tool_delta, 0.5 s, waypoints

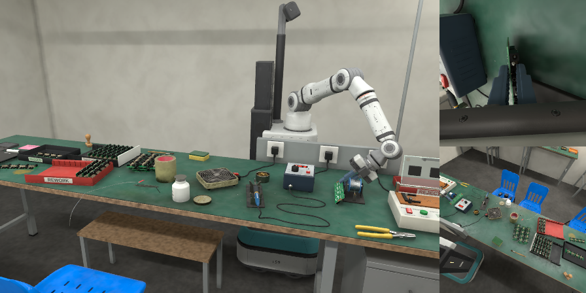R 521 533 1217, -68 71 21, 67 71 -22, 9. Base. Camera 569, 0 30 95, 100 0 0

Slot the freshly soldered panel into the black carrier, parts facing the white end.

R500486495498500500492
